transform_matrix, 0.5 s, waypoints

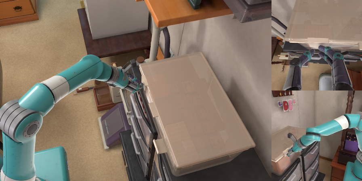R 512 253 162, 71 6 -70, 9 -100 0, 8, tips 0 -12 122, 10 11 123, -10 11 123. Camera 345 -304 946, 16 55 -82, 96 -27 1
matrix: 0.695 0.086 0.714 0.512 0.063 -0.996 0.059 0.253 0.716 0.004 -0.698 0.162; gripper: 0.008; thumb: 0.000 -0.012 0.122; index: 0.010 0.011 0.123; middle: -0.010 0.011 0.123

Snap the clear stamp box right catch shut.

matrix: 0.689 0.045 0.724 0.489 0.033 -0.999 0.031 0.227 0.724 0.002 -0.690 0.158; middle: -0.010 0.011 0.124
